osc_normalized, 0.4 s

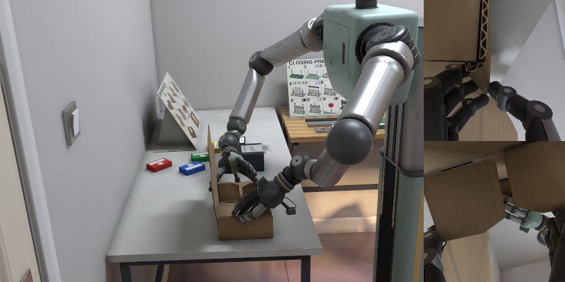R 458 -56 881, 7 97 -23, -97 12 19, 126, tips 0 -75 145, 23 75 146, 0 73 147, -23 74 146. L 468 181 877, 75 -7 -65, 12 99 4, 9, tips 0 1 141, 23 -29 148, 0 -26 147, -23 -13 147. Base. Camera 657 1471 1598, -8 -94 -34, -99 11 -6

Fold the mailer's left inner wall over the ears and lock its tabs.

[0.000, 0.002, 0.000, 0.000, 0.000, 0.000, -1.00, 0.000, 0.000, 0.000, 0.000, 0.000, 0.000, 0.000, 0.000, 0.000, 0.000, 0.000, 0.000, 0.002, 0.001, 0.018, 0.000, 0.000, 0.000, 0.88, 0.000, 0.049, 0.012, 0.000, 0.000, 0.000, 0.000, 0.000, 0.000, 0.000, -0.008, -0.001, 0.000, 0.000, 0.000]
